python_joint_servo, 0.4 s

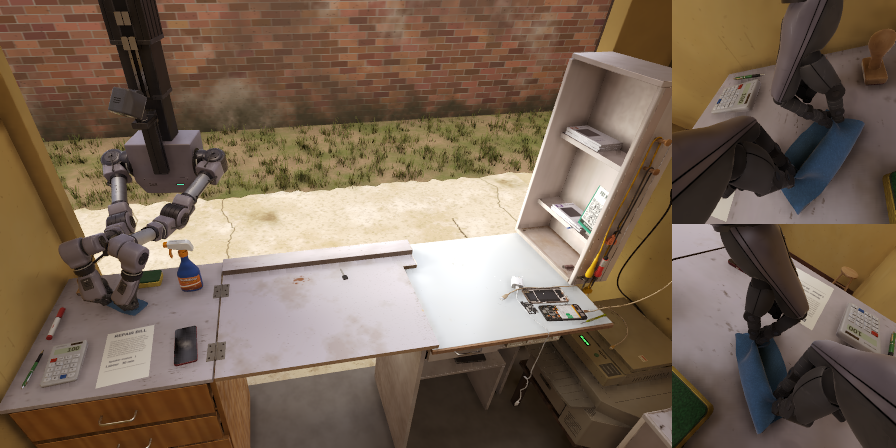R joints 60 -17 56 2 -103 1, 645 -61 45, -42 7 -90, 87 31 -38, 0, tips 15 37 125, 21 49 125, 5 47 125, -12 43 56, -28 40 51. L joints 69 -18 38 7 -91 -22, 682 32 45, -27 10 -96, -72 64 27, 0, tips 14 -41 125, 21 -50 125, 5 -46 125, -12 -43 56, -28 -40 50. Torso joints 421. Base. Camera 1702 721 1086, -82 3 -57, 3 100 0
right.servo_j([1.049, -0.303, 0.982, 0.040, -1.805, 0.021])
right.gripper.move(0.000)
right.move_thumb(0.015, 0.037, 0.125)
right.move_index(0.021, 0.049, 0.125)
right.move_middle(0.005, 0.047, 0.125)
right.move_ring(-0.012, 0.043, 0.056)
right.move_little(-0.028, 0.040, 0.051)
left.servo_j([1.210, -0.319, 0.660, 0.121, -1.580, -0.379])
left.gripper.move(0.000)
left.move_thumb(0.014, -0.041, 0.125)
left.move_index(0.021, -0.050, 0.125)
left.move_middle(0.005, -0.046, 0.125)
left.move_ring(-0.012, -0.043, 0.056)
left.move_little(-0.028, -0.040, 0.050)
torso.move(0.421)
base.move(0.000, 0.000, 0.000)

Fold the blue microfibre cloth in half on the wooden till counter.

right.servo_j([1.051, -0.303, 0.965, 0.042, -1.805, 0.034])
right.move_thumb(0.017, 0.058, 0.117)
right.move_index(0.020, 0.039, 0.121)
right.move_middle(0.005, 0.040, 0.121)
right.move_ring(-0.012, 0.042, 0.056)
right.move_little(-0.027, 0.040, 0.051)
left.servo_j([1.206, -0.318, 0.657, 0.122, -1.592, -0.393])
left.move_thumb(0.017, -0.062, 0.117)
left.move_index(0.020, -0.038, 0.121)
left.move_middle(0.005, -0.038, 0.121)
left.move_ring(-0.012, -0.042, 0.056)
left.move_little(-0.027, -0.039, 0.051)
